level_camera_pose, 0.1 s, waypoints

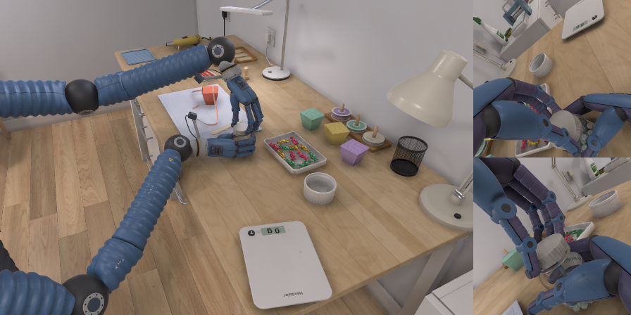R 21 640 978, 56 20 81, 82 -1 -57, 40, tips 13 16 147, 23 75 140, 6 67 142, -11 78 138. L 13 580 945, 0 100 0, -72 0 69, 47, tips 20 -14 145, 24 -77 143, 4 -77 142, -11 -65 136. Camera 680, 0 60 80, 100 0 0
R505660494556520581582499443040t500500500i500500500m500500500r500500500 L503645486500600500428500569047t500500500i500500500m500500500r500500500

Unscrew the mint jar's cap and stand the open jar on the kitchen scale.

R506660495556521580582499443027t505544494i498476495m500486495r500490498 L503646485500600500408500538031t501445492i496537487m502521493r500495501
